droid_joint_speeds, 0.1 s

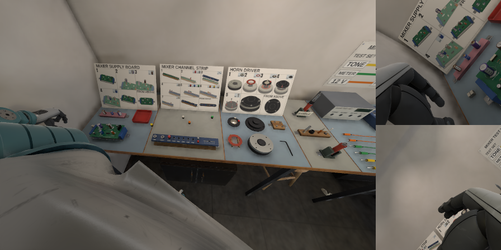R joints 9 44 20 106 121 -59 37, 438 -300 448, 0 100 10, 100 0 2, 96, tips 15 -12 123, 21 106 124, 4 106 125. L joints -49 37 75 77 79 -49 -44, 68 790 163, 2 25 -97, -86 -48 -14, 11, tips 15 -28 124, 15 -65 126, 7 -44 74. Torso joints 428. Base. Head 35 50. Camera 96 44 641, 53 37 -77, 57 -82 0

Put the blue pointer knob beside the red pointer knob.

[0.00, 0.00, 0.00, 0.00, 0.00, 0.00, 0.00, 0.00, 0.000, 0.000, 0.000, 0.000, 0.000, 0.000, 0.000, 0.000, 0.000, 0.10, -0.14, -0.16, 0.27, -0.95, 0.24, 1.59, 0.84, -0.001, 0.040, 0.000, -0.004, -0.041, -0.010, 0.000, 0.000, 0.000, 0.000, 0.000, 0.000, 0.00, 0.00, 0.00]
